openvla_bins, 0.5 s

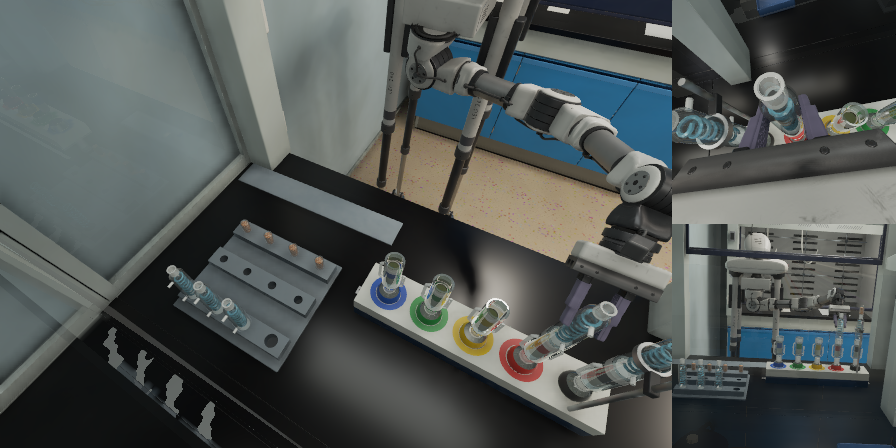R 388 157 526, -36 92 16, -86 -39 32, 37. Base. Camera 862, -4 -57 -82

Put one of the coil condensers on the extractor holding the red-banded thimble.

128 129 129 128 129 127 140 128 128 128
